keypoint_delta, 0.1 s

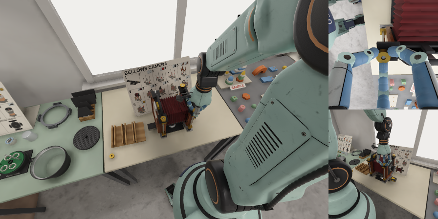R 143 515 347, 0 100 0, 26 0 97, 19, tips 0 -18 146, 17 8 146, -15 9 146. Base. Camera 771, 0 83 56, 100 0 0

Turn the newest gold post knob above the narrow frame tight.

R501499500503500514496500486t500508497i489496495m509494495 B500500500
